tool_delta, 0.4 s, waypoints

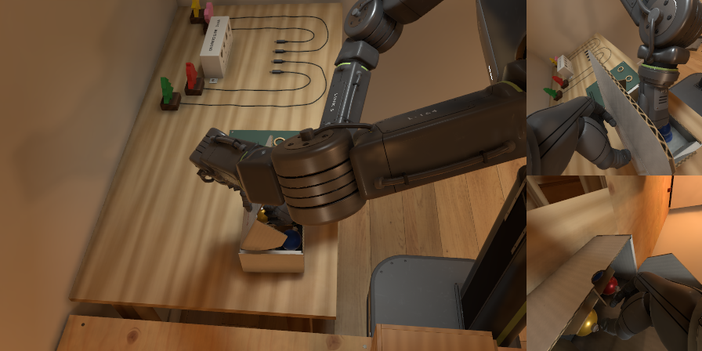R -63 900 609, -57 71 41, -36 23 -90, 10, tips 13 23 104, 13 55 105, 5 36 62, -8 34 55, -18 33 50. L -104 796 575, 9 96 -27, -6 -26 -96, 25, tips 12 -13 104, 12 -66 105, 5 -37 62, -8 -34 56, -18 -33 50. Base. Camera 983, -8 78 62, 100 10 0

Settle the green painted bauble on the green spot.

R502500494493508499501t500500500i500500500m500500499l501500500 L500500500500500500499t500500500m500500500r500500500l500500500 B500500500
